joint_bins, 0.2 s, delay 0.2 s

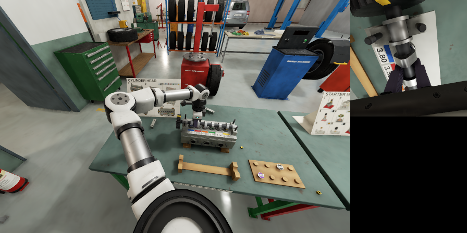R joints -45 102 99 101 80 79 36, 754 -42 946, 1 0 -100, 100 0 1, 22. Torso joints 682. Base. Camera 253 12 1477, 71 10 -69, 14 -99 0

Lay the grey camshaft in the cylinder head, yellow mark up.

128 128 128 128 128 128 128 104 128 128 128 128
